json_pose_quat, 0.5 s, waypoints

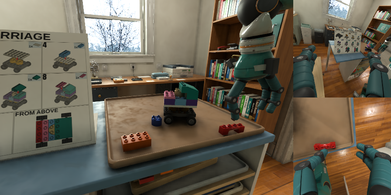R 206 -485 949, -11 -16 -98, -56 -80 20, 73, tips 0 -46 146, 12 44 147, -12 44 147. L 421 456 1198, 58 -79 -19, -76 -61 22, 126, tips 0 75 145, 12 -74 147, -12 -74 147. Base. Head -45 17. Camera 174 -66 1082, 67 -68 -29, -71 -70 0
{"right": {"position": [0.206, -0.485, 0.949], "rotation": [0.095, 0.949, -0.299, -0.026], "gripper": 0.073, "thumb": [0.000, -0.046, 0.146], "index": [0.012, 0.044, 0.147], "middle": [-0.012, 0.044, 0.147]}, "left": {"position": [0.421, 0.456, 1.198], "rotation": [0.349, 0.724, -0.269, 0.531], "gripper": 0.126, "thumb": [0.000, 0.075, 0.145], "index": [0.012, -0.074, 0.147], "middle": [-0.012, -0.074, 0.147]}, "base": [0.000, 0.000, 0.000], "head": [-0.791, 0.297]}

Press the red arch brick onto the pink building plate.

{"right": {"position": [0.208, -0.486, 0.933], "rotation": [0.095, 0.949, -0.301, -0.026]}, "head": [-0.781, 0.297]}
